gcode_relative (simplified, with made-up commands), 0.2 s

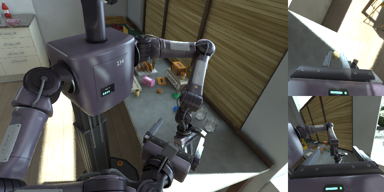R 464 -45 1327, -20 98 -7, 98 20 -6, 110. L 453 163 985, 36 -6 -93, -17 -99 -1, 25. Base. Camera 581 -358 1691, -49 62 -61, 75 66 6

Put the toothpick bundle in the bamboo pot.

T1 G91 G1 X-0.1 Y-0.3 Z0.0
T2 G91 G1 X-11.3 Y-14.7 Z5.2 A-0.2 B0.3 C-1.9 S22.5
